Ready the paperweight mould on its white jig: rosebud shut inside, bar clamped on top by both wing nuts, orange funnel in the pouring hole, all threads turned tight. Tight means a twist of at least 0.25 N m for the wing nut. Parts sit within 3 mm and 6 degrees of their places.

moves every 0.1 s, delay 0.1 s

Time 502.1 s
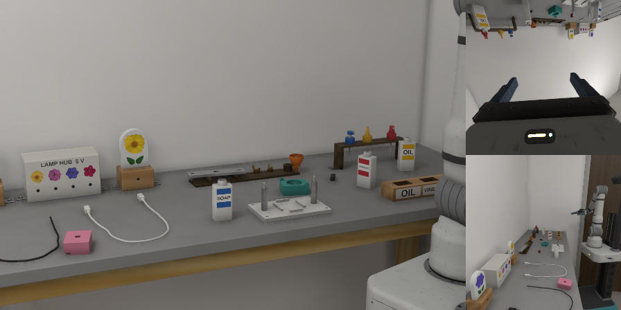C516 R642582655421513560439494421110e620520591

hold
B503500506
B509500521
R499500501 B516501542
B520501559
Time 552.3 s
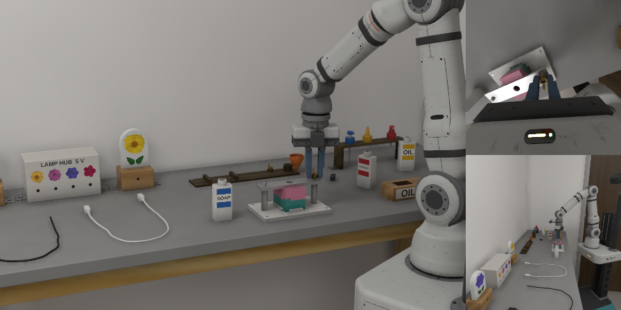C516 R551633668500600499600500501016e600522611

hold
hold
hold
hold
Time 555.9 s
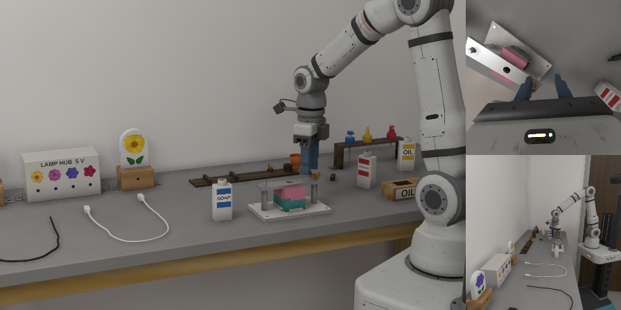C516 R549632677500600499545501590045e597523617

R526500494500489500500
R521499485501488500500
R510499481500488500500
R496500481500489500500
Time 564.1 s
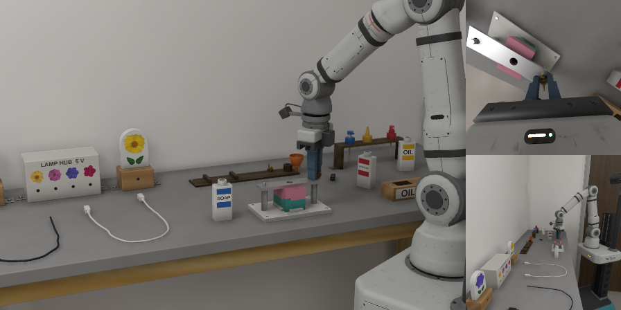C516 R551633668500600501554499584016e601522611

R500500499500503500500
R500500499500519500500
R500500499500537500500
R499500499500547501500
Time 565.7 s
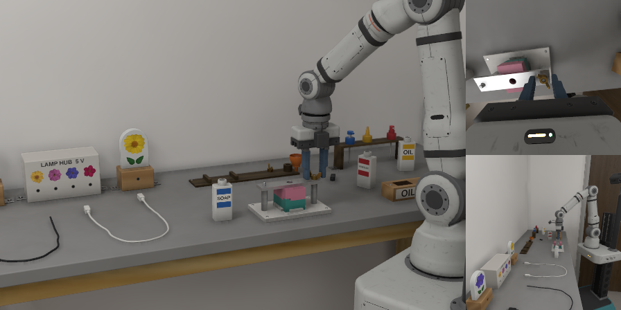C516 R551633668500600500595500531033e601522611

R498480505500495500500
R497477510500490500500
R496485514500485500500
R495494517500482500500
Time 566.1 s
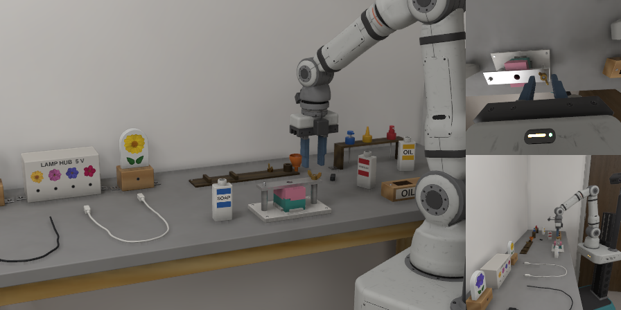C516 R550625671500600501592500539033e602521609

R494500520500480500500
R494501520500480500500
R494501519500480500500
R494500519500480500500
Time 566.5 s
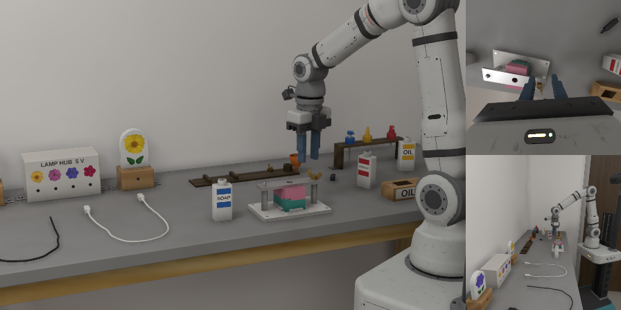C516 R548625678500600500577500564033e599522614

R494500519500480500500
R495500519500480500500
R495500519500480500500
R494500519500481500500
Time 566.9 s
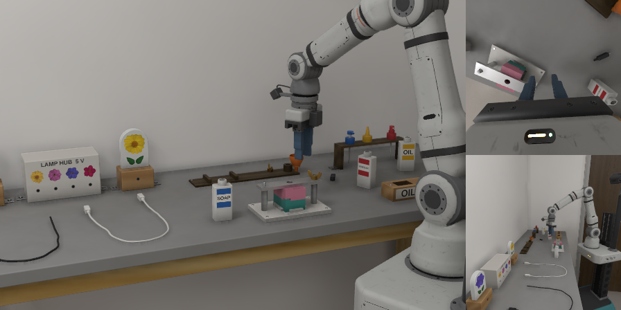C516 R545625686499600500556500583033e595524620

R494500519500481500500
R494500519500480500500
R495500519500480500500
R495500519500480500500
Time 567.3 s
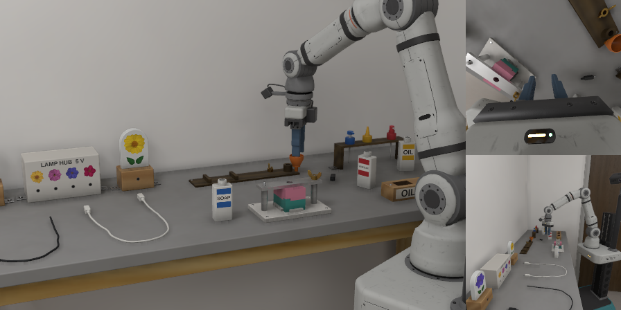C516 R543625694499600500530501595033e592526626

R494500519501480500500
R494501519501480500500
R494500519500480500500
R495500519500480500500
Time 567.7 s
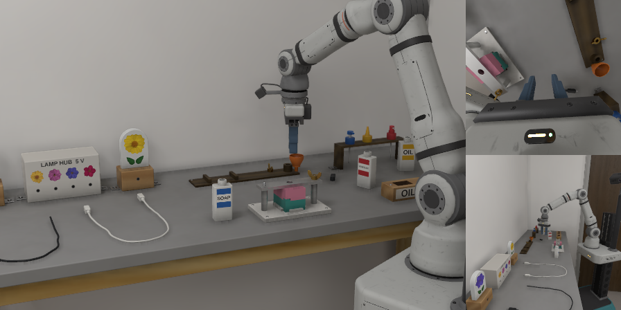C516 R540625702500600500502500600033e589529632

R495500519500480500500
R495500519500480500500
R494500519500480500500
R494501519500480500500
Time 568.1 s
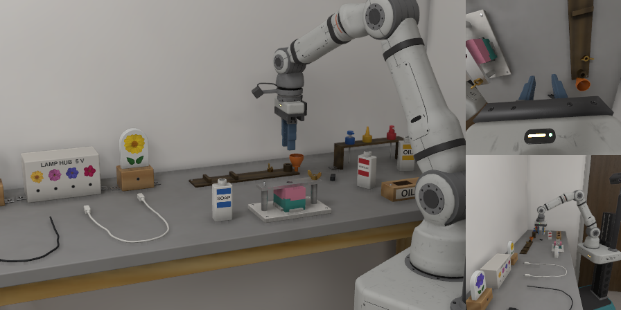C516 R538625710500600500473500596033e586532638

R494502518500481500500
R495502519500481500500
R495503519500480500500
R495503518500480500500
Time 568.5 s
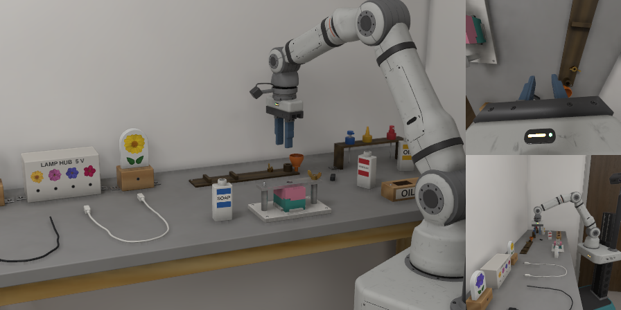C516 R536625718500600499447501585033e583537644

R494504518501480500500
R494505518500480500500
R495506518500480500500
R495506518500480500500
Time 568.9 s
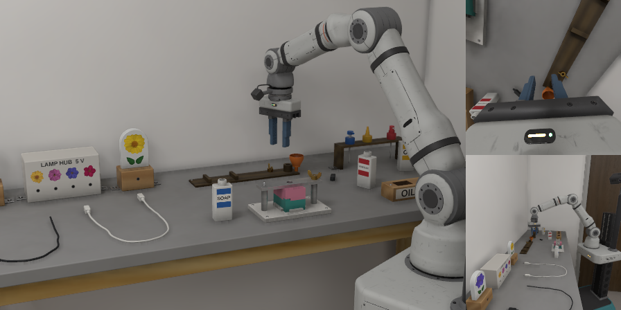C516 R533627725500600499425501566033e580541650

R495507517500480500500
R495507517500480500500
R495508518500481501500
R495507518500481501500
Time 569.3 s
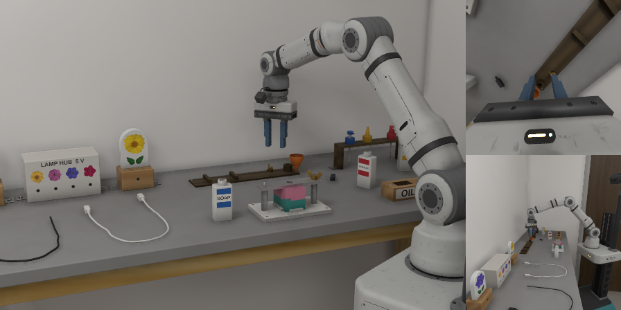C516 R531630733500600499409501542033e577547656

R495507518500480500500
R495508517501480500500
R495515515501483500500
R497520512500486500500
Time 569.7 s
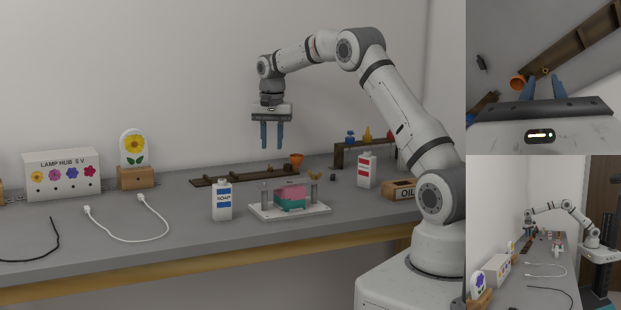C516 R529633740500600500401500515033e575554662

R498521507500492500500
R499517503
R500509499
hold
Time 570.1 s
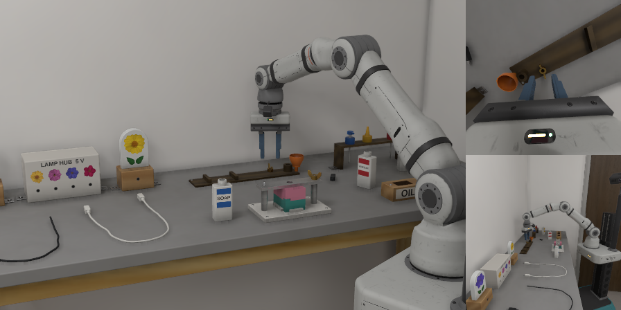C516 R528641743500600500400500505033e573559666

hold
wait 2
R501506498
R501512496
R500516496
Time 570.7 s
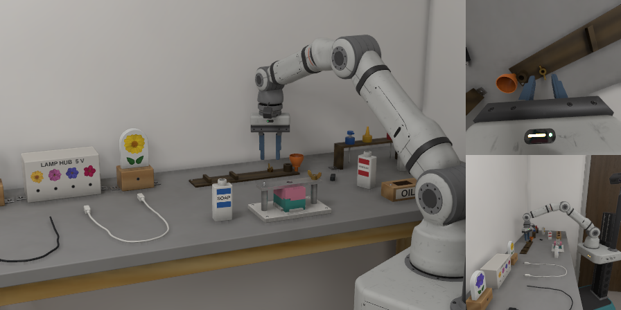C516 R528642742500600500400500506033e573559666

R500517497
R500517498
R500514499
R500508500
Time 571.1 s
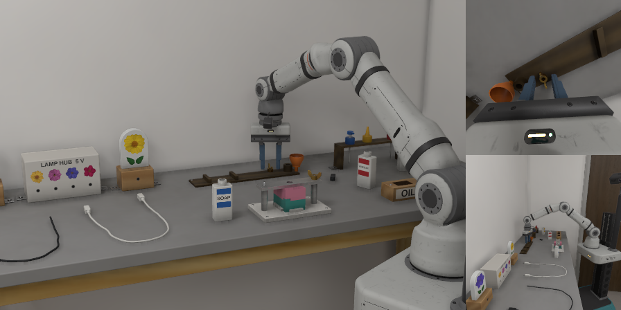C516 R528649741500600500400500506033e572560666

hold
R500502500500500500467
hold
hold
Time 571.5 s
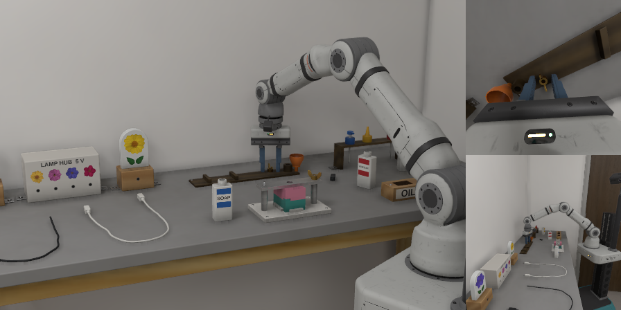C516 R528650741500600500400500506033e572560667

hold
hold
R502502500
R501499500
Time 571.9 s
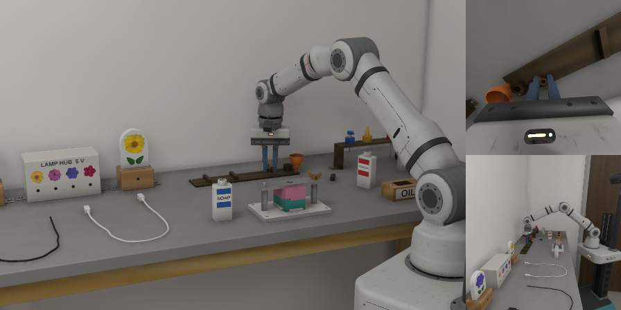C516 R528650741500600500400500506015e572560667

R501493500
R500482494
R498470484
R497463472500499500500
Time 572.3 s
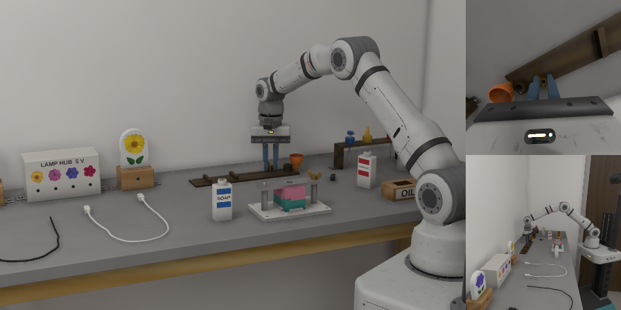C516 R528648740500600500400500506015e572558665

R496462463
R495465457
R495469453
R495475450
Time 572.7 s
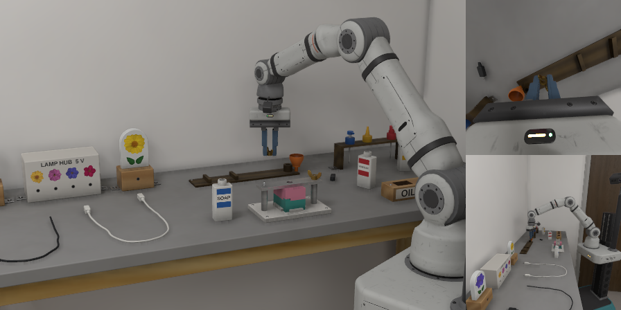C516 R527633726500600500400500505015e575546653

R495481448499499500500
R494486446
R494489445
R494493445
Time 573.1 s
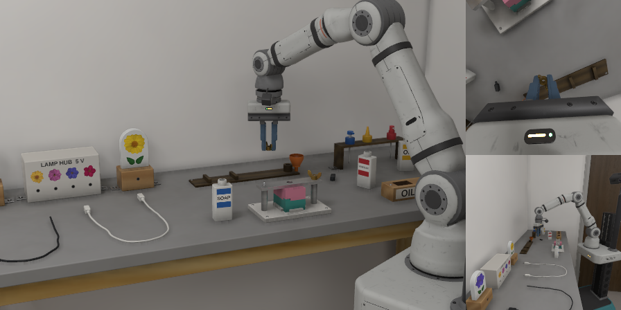C516 R525625705500600500400500504015e579535638

R494496444
R494498444499499500500
R493498444
R494499444
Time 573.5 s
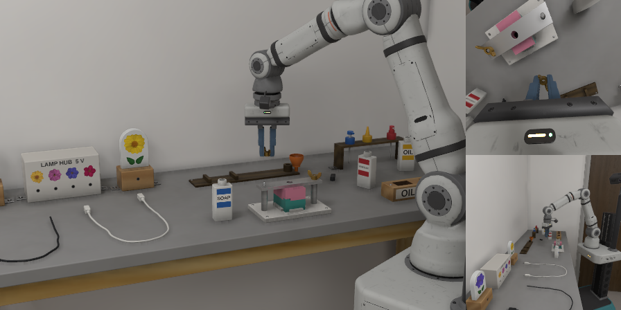C516 R522623682500600500400500503015e584528624

R494499444
R494504449
R495512458500499500500
R497518472
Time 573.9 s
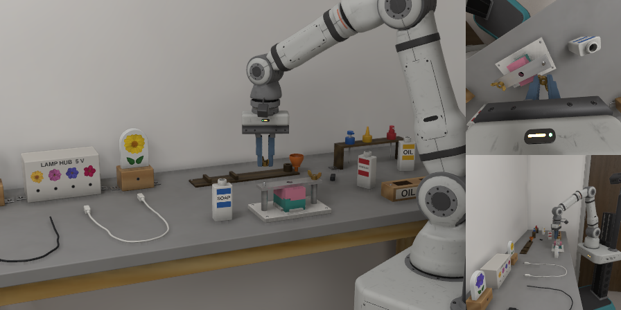C516 R520623659500600500400500503015e589524614

R499517487
R500512497
R500506500
R500502500
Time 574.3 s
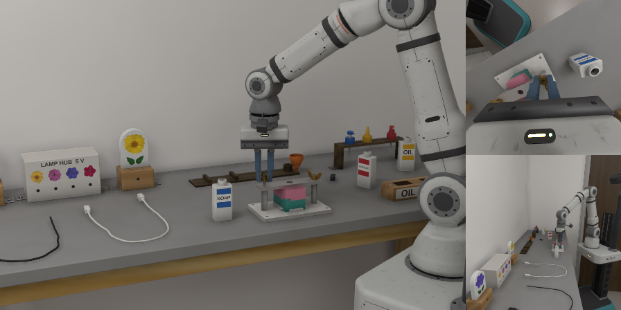C516 R519630652500600500400500502015e587524612

hold
hold
R501500507
R502501513
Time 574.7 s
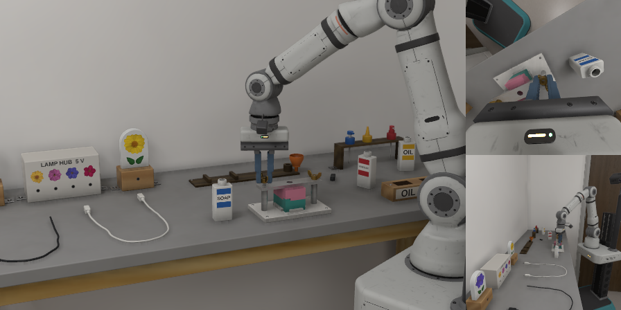C516 R519630652500600500400500502015e587524612

R502501512
R501501507
R500504502
R500508501500504500500
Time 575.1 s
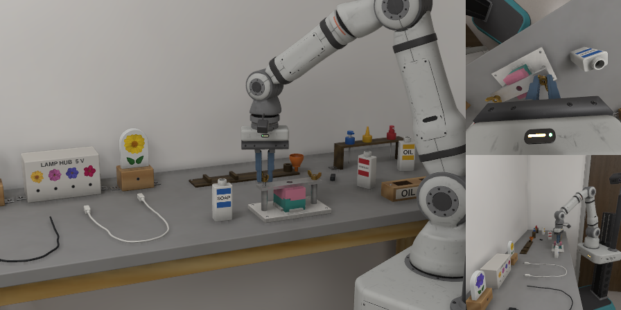C516 R520631656500600499400500502015e586525614

R500507500500522500500
R500503500500542500500
R500501500500553500500
R500501500500555499500
